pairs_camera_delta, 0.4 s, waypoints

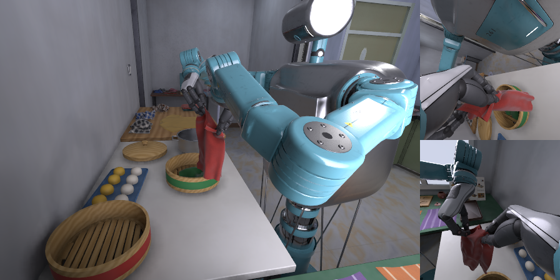R -25 -97 670, 43 90 7, -49 30 -82, 0, tips 15 39 125, 22 49 125, 7 48 125. L 33 -31 639, -33 77 54, -54 32 -78, 0, tips 16 -40 125, 20 -51 126, 4 -46 124. Base. Camera 1274, 3 -93 -36

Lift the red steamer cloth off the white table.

R: position x=+0 y=-1 z=+0 rotation rx=+0.0 ry=+0.0 rz=+0.0 grip=+1 thumb thumb_x=+4 thumb_y=+30 thumb_z=-14 index index_x=-4 index_y=-20 index_z=-10 middle middle_x=-2 middle_y=-9 middle_z=-5 | L: position x=+0 y=+1 z=+0 rotation rx=-0.2 ry=+0.1 rz=-0.2 grip=+43 thumb thumb_x=-2 thumb_y=+23 thumb_z=-1 index index_x=+1 index_y=-25 index_z=-1 middle middle_x=+0 middle_y=-31 middle_z=+0 | base forward=+0 left=+0 turn_left=+0.0
